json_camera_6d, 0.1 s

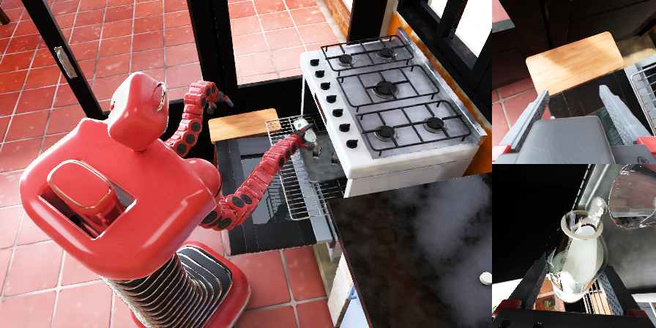R 315 -161 1840, 57 -37 73, -19 81 56, 65. L -118 -301 1901, 27 19 94, 96 -4 -27, 80. Camera 1428, -8 -63 -78
{"right": {"position": [0.315, -0.161, 1.840], "rotation": [0.797, 0.462, -0.389, -0.193, 0.805, 0.560], "gripper": 0.065}, "left": {"position": [-0.118, -0.301, 1.901], "rotation": [0.014, -0.982, 0.189, 0.961, -0.039, -0.272], "gripper": 0.080}}

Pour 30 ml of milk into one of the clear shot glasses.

{"right": {"position": [0.315, -0.162, 1.839], "rotation": [0.797, 0.463, -0.387, -0.194, 0.803, 0.563], "gripper": 0.056}, "left": {"position": [-0.118, -0.301, 1.901], "rotation": [0.013, -0.982, 0.189, 0.961, -0.039, -0.273], "gripper": 0.080}}
